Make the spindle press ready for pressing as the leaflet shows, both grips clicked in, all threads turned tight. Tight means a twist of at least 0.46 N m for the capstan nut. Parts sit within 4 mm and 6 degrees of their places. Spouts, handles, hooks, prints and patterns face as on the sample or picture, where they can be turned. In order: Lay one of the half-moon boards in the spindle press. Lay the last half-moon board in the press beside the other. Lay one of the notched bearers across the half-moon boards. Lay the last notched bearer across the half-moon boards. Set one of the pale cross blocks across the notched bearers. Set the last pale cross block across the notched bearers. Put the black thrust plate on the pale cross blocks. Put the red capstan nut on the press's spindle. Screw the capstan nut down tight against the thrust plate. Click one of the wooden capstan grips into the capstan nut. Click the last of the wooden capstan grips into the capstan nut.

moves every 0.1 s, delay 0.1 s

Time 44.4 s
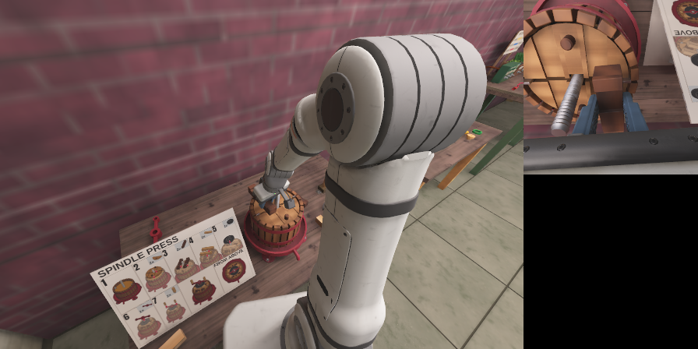C543 R506644362486597520416499445030e526516291

R510512498500503500500
R503508500500501499500
hold
hold
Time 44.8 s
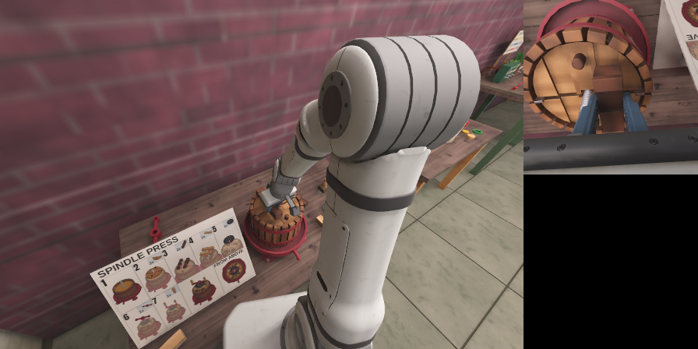C543 R508648362488597521415500448030e526516294

hold
hold
R499499501
hold
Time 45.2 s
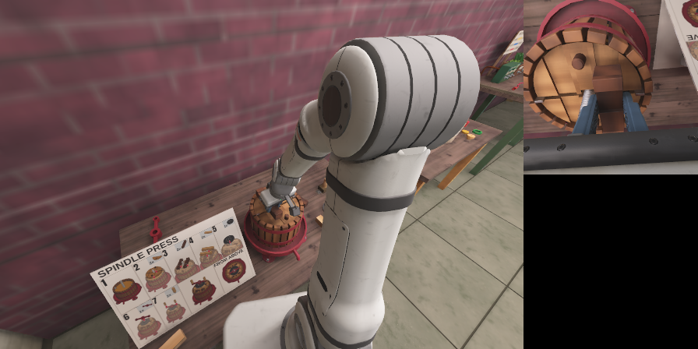C543 R508647362488597521415500448030e526516294

hold
R500500500500500501500
hold
hold
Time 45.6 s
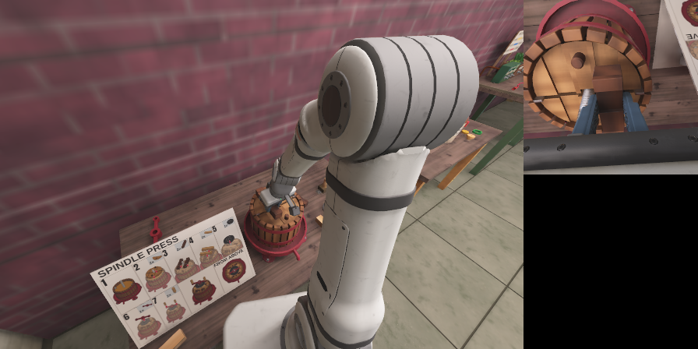C543 R508648362487597521415499448030e526516294

R500505500
R501510500
R502513501
R502512500
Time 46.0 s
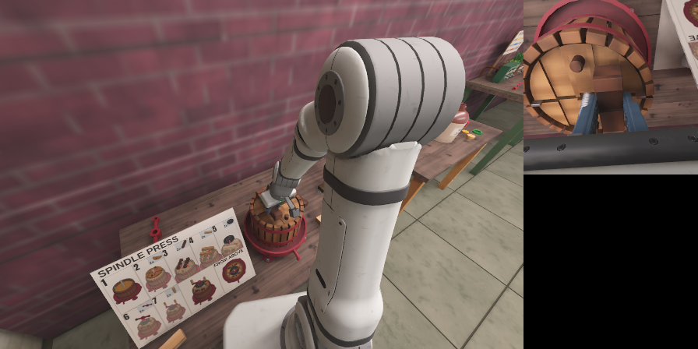C543 R508651362487597520415499448030e525517297

R501510500
R500508500
R500507500
R500506499
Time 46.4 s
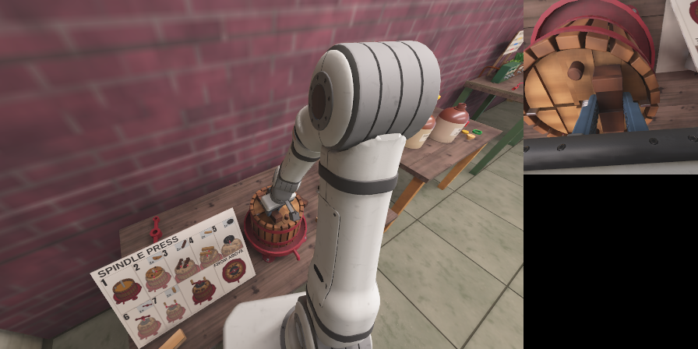C543 R509655362487597520415499448030e525519302

R500505500
R500504500
hold
hold
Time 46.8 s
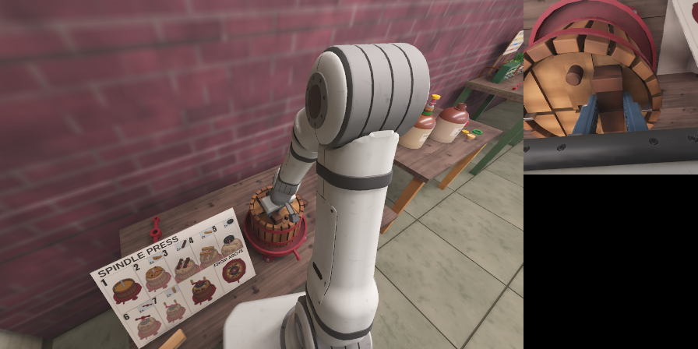C543 R509657362487597520415500448030e524519303

hold
R500502500500500500510
R500502500500500500508
hold
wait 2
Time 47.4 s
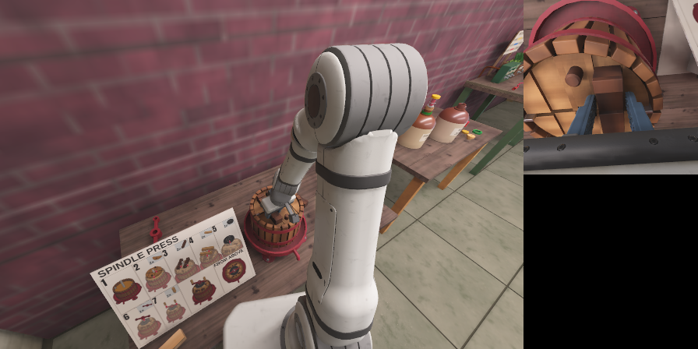C543 R509657362487597520415500448038e524520304

hold
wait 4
R499494500
R500486500
R502476501
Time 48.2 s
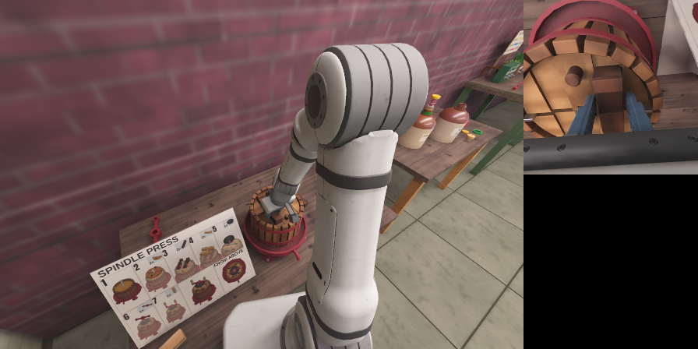C543 R509655362487597520415500448038e525519301

R508471503
R523478509500499501500
R539490516501497501500
R547499523501496501500
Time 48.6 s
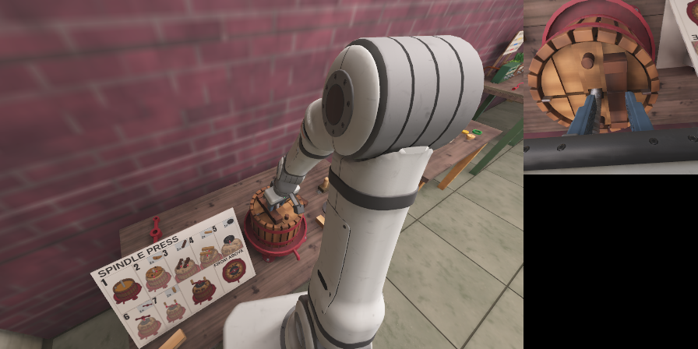C543 R518646366485597521416499446038e529517295

R547501525501497501500
R543500529501497500500
R540500534501497500517
R537501539502496501500
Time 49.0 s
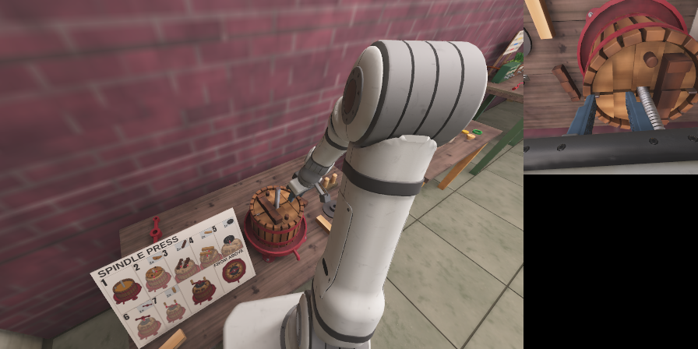C543 R534646377483596521418498442038e536520305

R534503541502496501500
R529509541502497501500
R524518540502497501500
R517531536502496501500
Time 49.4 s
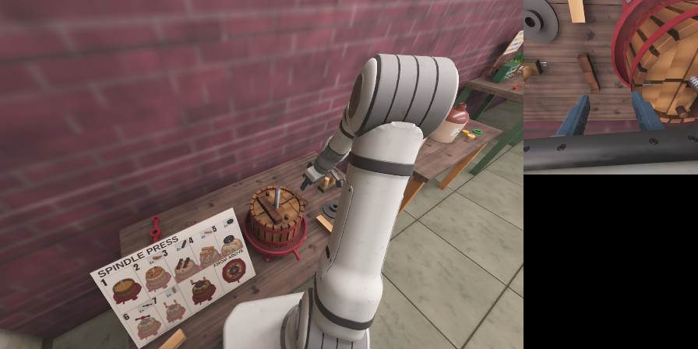C543 R548649394479595523422498438055e544528319

R509540530502496501500
R502546523502497501500
R498549518503497501500
R496550516502497501500
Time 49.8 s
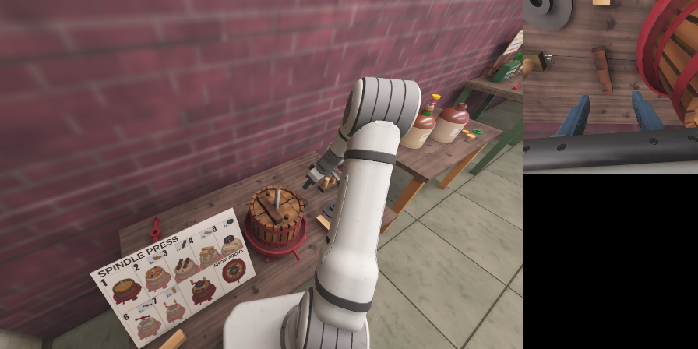C543 R551669407476594524426498433055e549541336

R495549516502497500500
R495546515502497500500
R496540513502497501500
R498528509
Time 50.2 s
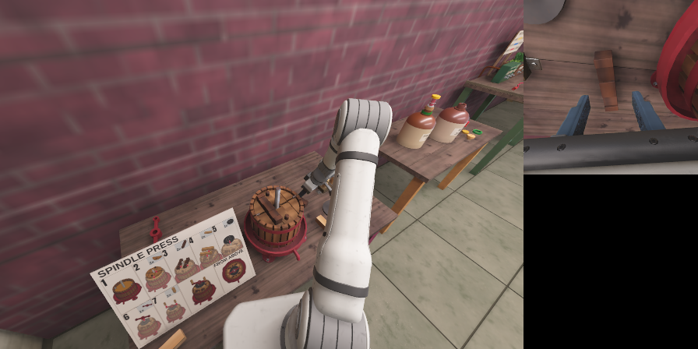C543 R549689413474593525429499430055e551556348

R499517506
R499507502
hold
hold
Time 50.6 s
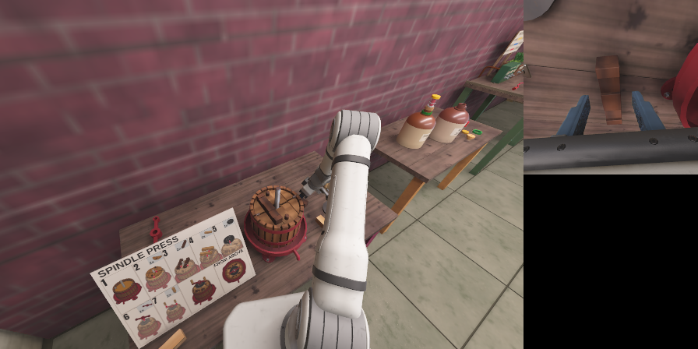C543 R548693414473593525429499429055e551560351

hold
R500500500
R500502501
R499507502
R498513503500499500500
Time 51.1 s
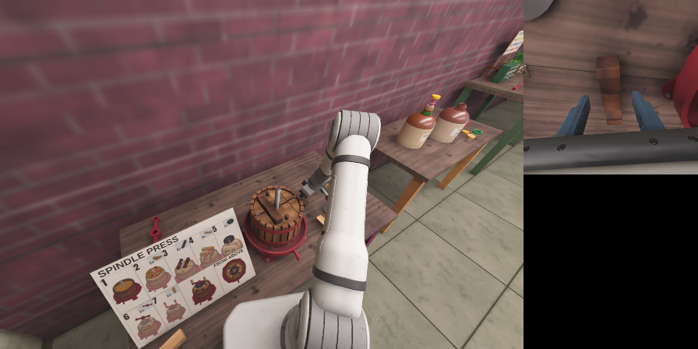C543 R548695415473593525429499429055e551561352

R497519503
R497519503
R497515502
R498509502
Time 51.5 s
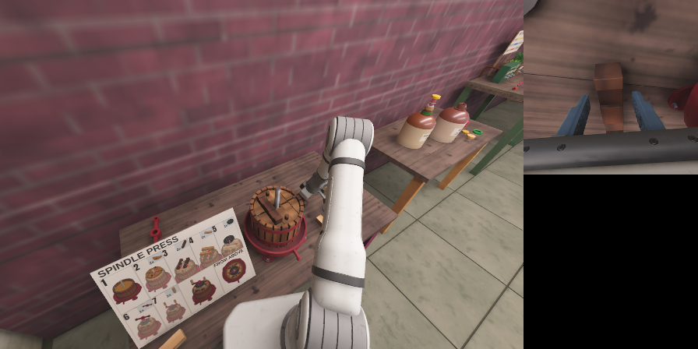C543 R547702416473593525430499429055e551567355

hold
hold
R500499500500500500460
R500500500500500500460
R500500500500500500460
